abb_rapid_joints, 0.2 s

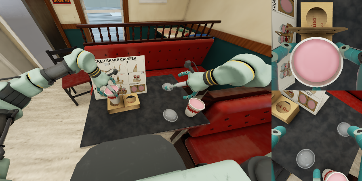R joints 80 83 -63 139 -123 81 -60, 426 -304 232, 58 26 -77, 17 -96 -20, 132, tips 0 -74 147, 64 37 146, -64 37 146. L joints 86 31 -78 96 -114 97 -112, 523 63 160, 2 -36 -93, -84 -52 18, 78, tips 0 47 146, 40 -23 147, -40 -24 147. Torso joints 349. Base. Camera 106 -15 566, 70 -12 -71, -17 -99 0
T_ROB_R: MoveAbsJ [79.5,83.1,-63.0,139.4,-123.4,80.7,-60.1], vmax, fine, tool0;
T_ROB_R: g_MoveTo 131.7;
T_ROB_R: Set_thumb [0.0,-73.9,146.5];
T_ROB_R: Set_index [64.1,36.7,146.4];
T_ROB_R: Set_middle [-63.9,37.1,146.3];
T_ROB_L: MoveAbsJ [85.8,31.4,-78.0,96.3,-114.2,96.7,-111.6], vmax, fine, tool0;
T_ROB_L: g_MoveTo 77.5;
T_ROB_L: Set_thumb [0.0,46.9,146.2];
T_ROB_L: Set_index [39.8,-23.5,146.5];
T_ROB_L: Set_middle [-40.5,-24.1,146.7];
Set_torso [348.8];
Set_base [0.0,0.0,0.0];

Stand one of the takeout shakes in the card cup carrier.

T_ROB_R: g_MoveTo 131.2;
T_ROB_R: Set_thumb [0.0,-73.3,146.1];
T_ROB_R: Set_index [63.6,36.9,147.0];
T_ROB_R: Set_middle [-63.9,37.1,147.1];
T_ROB_L: MoveAbsJ [86.5,30.7,-79.0,96.4,-115.1,97.4,-111.0], vmax, fine, tool0;
T_ROB_L: g_MoveTo 62.8;
T_ROB_L: Set_thumb [0.0,34.4,144.6];
T_ROB_L: Set_index [19.7,-9.8,140.7];
T_ROB_L: Set_middle [-20.1,-13.2,142.5];
Set_base [0.1,0.1,0.0];
